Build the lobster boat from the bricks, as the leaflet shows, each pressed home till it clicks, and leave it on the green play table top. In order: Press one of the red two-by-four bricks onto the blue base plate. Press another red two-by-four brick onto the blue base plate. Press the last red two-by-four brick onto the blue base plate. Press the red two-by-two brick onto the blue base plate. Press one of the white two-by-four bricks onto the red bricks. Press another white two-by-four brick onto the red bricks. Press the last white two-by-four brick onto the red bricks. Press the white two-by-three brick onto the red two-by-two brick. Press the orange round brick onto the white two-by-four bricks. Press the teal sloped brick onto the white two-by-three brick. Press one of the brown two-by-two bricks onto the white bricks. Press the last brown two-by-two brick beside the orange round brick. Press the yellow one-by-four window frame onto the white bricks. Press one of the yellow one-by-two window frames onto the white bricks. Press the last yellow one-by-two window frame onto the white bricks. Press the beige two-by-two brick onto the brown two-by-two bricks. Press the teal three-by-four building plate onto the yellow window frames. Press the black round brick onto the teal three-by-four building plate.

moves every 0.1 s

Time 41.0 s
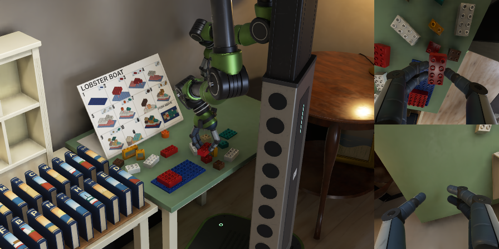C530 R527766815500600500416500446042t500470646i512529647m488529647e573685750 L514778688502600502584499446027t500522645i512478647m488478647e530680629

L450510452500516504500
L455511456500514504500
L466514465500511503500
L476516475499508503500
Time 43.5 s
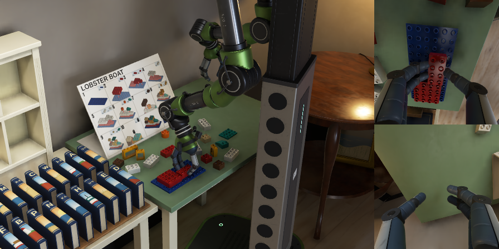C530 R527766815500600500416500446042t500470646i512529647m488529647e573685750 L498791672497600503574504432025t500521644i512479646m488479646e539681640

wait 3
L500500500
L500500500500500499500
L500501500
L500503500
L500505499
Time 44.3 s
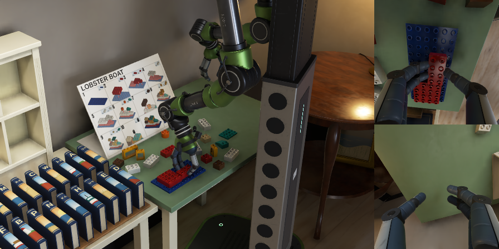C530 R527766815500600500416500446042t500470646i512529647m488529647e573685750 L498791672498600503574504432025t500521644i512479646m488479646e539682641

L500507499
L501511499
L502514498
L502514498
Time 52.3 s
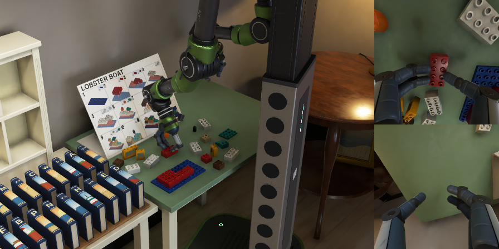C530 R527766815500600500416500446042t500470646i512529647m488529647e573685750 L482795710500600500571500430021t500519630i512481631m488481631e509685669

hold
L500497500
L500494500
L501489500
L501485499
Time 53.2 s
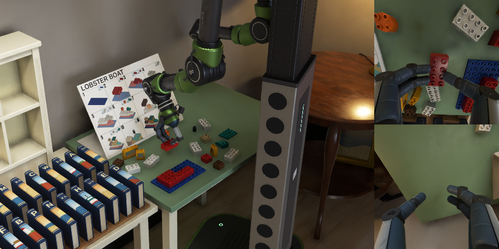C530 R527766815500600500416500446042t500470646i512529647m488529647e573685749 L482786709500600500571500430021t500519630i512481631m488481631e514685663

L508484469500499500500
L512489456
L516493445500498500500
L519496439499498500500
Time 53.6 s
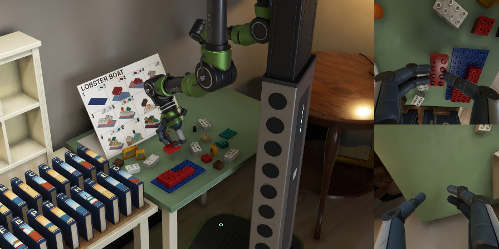C530 R527766815500600500416500446042t500470646i512529647m488529647e573685750 L486782696501600500572500431021t500519630i512481631m488481631e522685653

L519498443499498500500
L516501451499498500500
L512507465
L507513477500499501500
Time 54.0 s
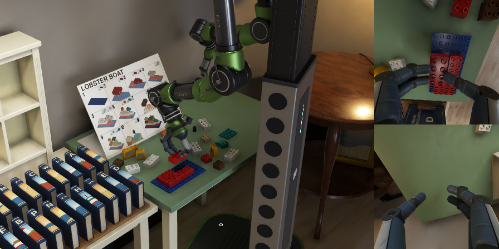C530 R527766815500600500416500446042t500470646i512529647m488529647e573685750 L491783681501600500573499432021t500519630i512481631m488481631e532684644

L504513488
L502509494
hold
L501502499
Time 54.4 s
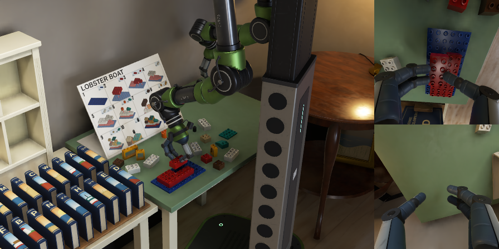C530 R527766815500600500416500446042t500470646i512529647m488529647e573685750 L491786679500600500574500432021t500519630i512481631m488481631e533683644

hold
hold
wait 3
L500501500500500499500
L500503501
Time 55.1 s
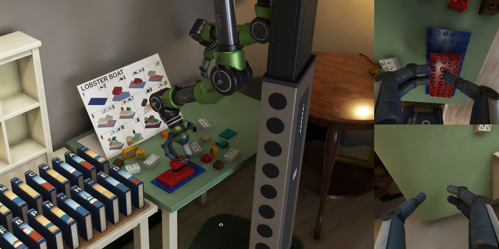C530 R527766815500600500416500446042t500470646i512529647m488529647e573685750 L491786679500600500574500432021t500519630i512481631m488481631e533683644

L500508501
L501513500
L501515498
L501513497
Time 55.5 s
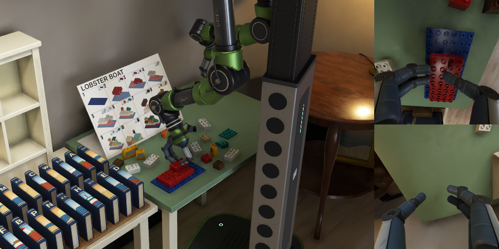C530 R527766815500600500416500446042t500470646i512529647m488529647e573685750 L491790679501600500574499432021t500519630i512481631m488481631e531684646

L500509497
L500506498
hold
hold
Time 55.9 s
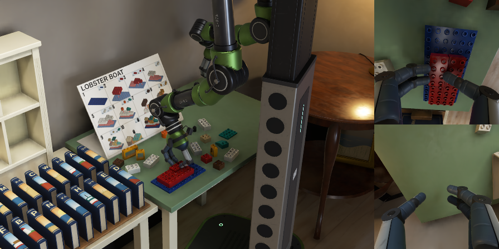C530 R527766815500600500416500446042t500470646i512529647m488529647e573685750 L491792679501600500574499432021t500519630i512481631m488481631e531684647

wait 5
L501499499
L502498498500501500500
L502499498
hold
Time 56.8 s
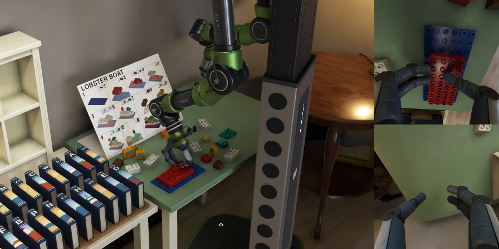C530 R527766815500600500416500446042t500470646i512529647m488529647e573685750 L491792678501600500573499432021t500519630i512481631m488481631e531684647

hold
hold
hold
L500500500
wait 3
L500501499501500501500
hold
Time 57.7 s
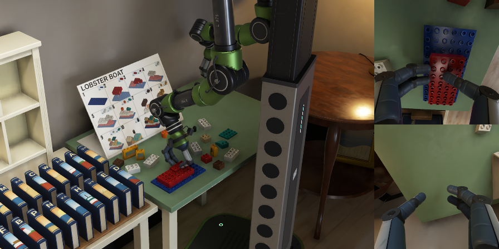C530 R527766815500600500416500446042t500470646i512529647m488529647e573685750 L491792678501600500573499432021t500519630i512481631m488481631e531684647

L500502499
L500503499
L500504500
L501505500
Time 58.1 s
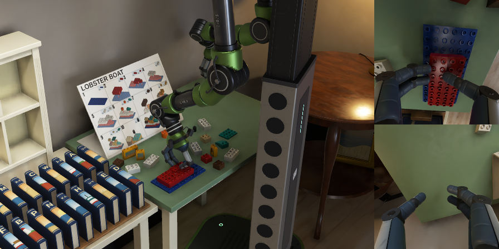C530 R527766815500600500416500446042t500470646i512529647m488529647e573685750 L491793678500600501573500432020t500519630i512483630m488481631e531684647

L500505500
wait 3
L500501500
L500499500t500496498i500502500m500505498
Lt500499499i500501500m500502499
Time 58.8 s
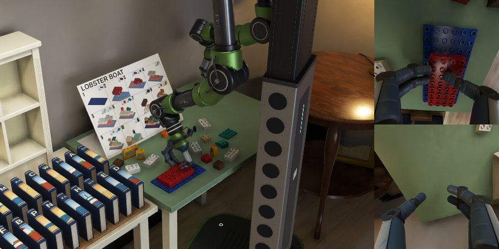C530 R527766815500600500416500446042t500470646i512529647m488529647e573685750 L491793678500600500573500432020t500519629i512483630m488481631e531684647

Lt500501500i500499500m500499500
L501499499t500502500i500498500m500497500
L501499499t500502500i500497500
hold
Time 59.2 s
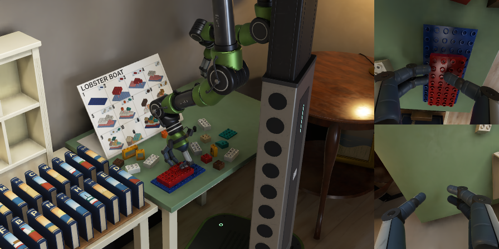C530 R527766815500600500416500446042t500470646i512529647m488529647e573685750 L491792678500600501573500432024t500521629i512481630m488479631e531684647

hold
Lt500501500
hold
Lt500501500
Lt500501500
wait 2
L501496500t500503501i500498500m500498500
L499494501t500504501
L493494507t500502501i500498500
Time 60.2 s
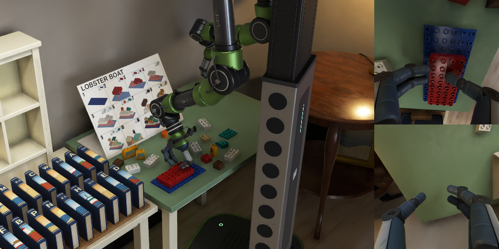C530 R527766815500600500416500446042t500470646i512529647m488529647e573685750 L491792678500600501573500432029t500524629i512479630m488477631e531684646

L486496514499500501500i500498500
L486500514
L491504509i500499501
L497508504
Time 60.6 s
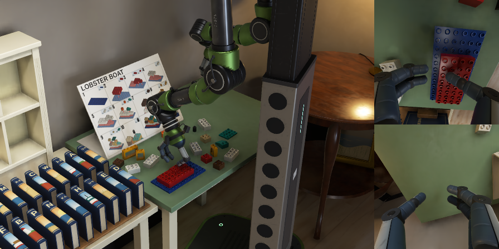C530 R527766815500600500416500446042t500470646i512529647m488529647e573685750 L487791682499600500573500432030t500524630i512478630m488476631e528685649

L500511501m500501499
L502515499
L502519498
L502519498
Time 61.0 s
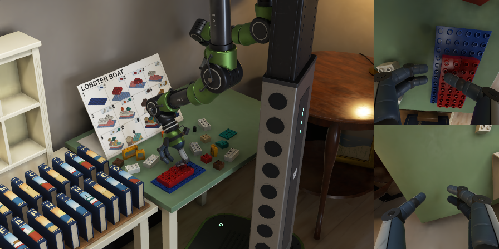C530 R527766815500600500416500446042t500470646i512529647m488529647e573685750 L488794682500600499573499432025t500520625i512477631m488477631e526685651

L501515499t500506505
L500513500t500508508
Lt500511510
Lt500512512
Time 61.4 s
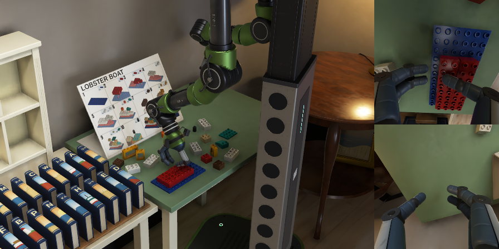C530 R527766815500600500416500446042t500470646i512529647m488529647e573685750 L488795682501600498573498432023t500517622i512477631m488477631e525685651

Lt500514513
Lt500515514
L500514500t500517514
hold
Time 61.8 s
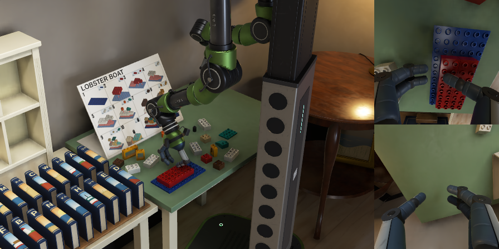C530 R527766815500600500416500446042t500470646i512529647m488529647e573685750 L488794682501600498573498432025t500519625i512477631m488477631e525685651

L500516500t500516512
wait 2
Lt500517512
hold
Lt500517511
L500513500
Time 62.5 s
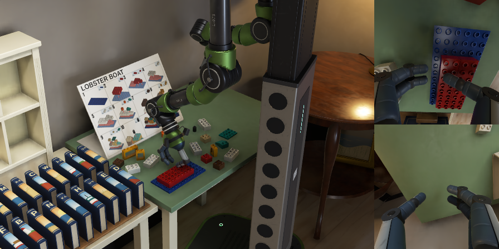C530 R527766815500600500416500446042t500470646i512529647m488529647e573685750 L488794682501600498573497432026t500520626i512477631m488477631e525685651

L499494500
L499476500t500517511
L500474499
L501479499t500506503
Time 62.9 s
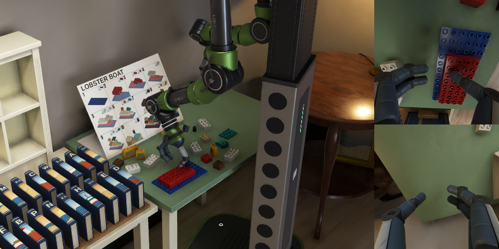C530 R527766815500600500416500446042t500470646i512529647m488529647e573685750 L487790682500600499573499432041t500535636i512477631m488477631e528685649

Lt500492496
Lt500489494
Lt500490494
hold
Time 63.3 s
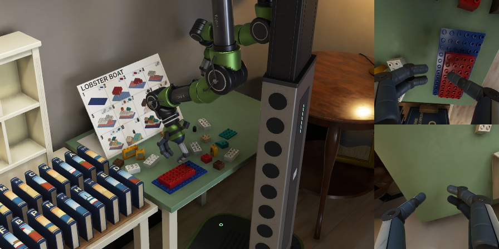C530 R527766815500600500416500446042t500470646i512529647m488529647e573685749 L487787682499600500573500432032t500526631i512477631m488477631e530684647

hold
hold
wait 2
L500501500
L500501500
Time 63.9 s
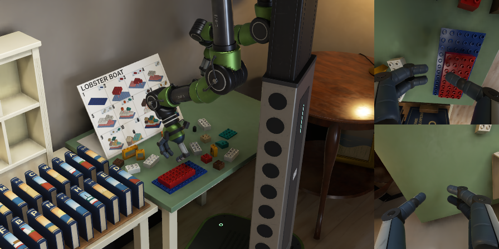C530 R527766815500600500416500446042t500470646i512529647m488529647e573685750 L487787682499600500573500432030t500524630i512477631m488477631e530684647

hold
hold
L502489500
L504480501t500497499i500502499m500502499
